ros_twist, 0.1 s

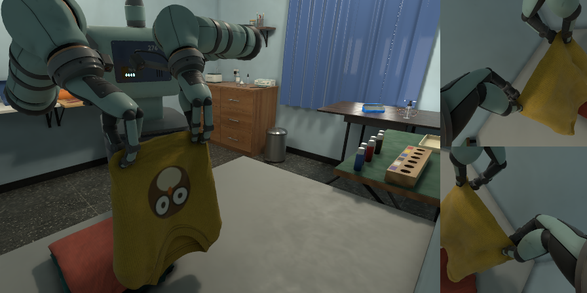R 661 -135 263, 0 0 -100, 82 58 0, 0, tips 14 29 105, 18 42 105, 4 42 105. L 617 -13 263, 0 0 -100, -99 -11 0, 1, tips 7 -28 105, 18 -39 105, 4 -45 107. Base. Camera 1012 -158 398, -85 41 -34, 44 90 0

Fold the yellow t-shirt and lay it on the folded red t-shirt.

right_twist: {linear: {x: 0.000, y: 0.000, z: 0.000}, angular: {x: 0.00, y: 0.00, z: 0.00}}
right_gripper: {position: 0.000}
right_thumb: {thumb_x: 0.000, thumb_y: 0.000, thumb_z: 0.000}
right_index: {index_x: 0.000, index_y: 0.000, index_z: 0.000}
right_middle: {middle_x: 0.000, middle_y: 0.000, middle_z: 0.000}
left_twist: {linear: {x: 0.000, y: 0.000, z: 0.000}, angular: {x: 0.00, y: 0.00, z: 0.00}}
left_gripper: {position: 0.000}
left_thumb: {thumb_x: 0.000, thumb_y: 0.000, thumb_z: 0.000}
left_index: {index_x: 0.000, index_y: 0.000, index_z: 0.000}
left_middle: {middle_x: 0.000, middle_y: 0.000, middle_z: 0.000}
cmd_vel: {linear: {x: 0.073, y: -0.187}, angular: {z: 0.00}}
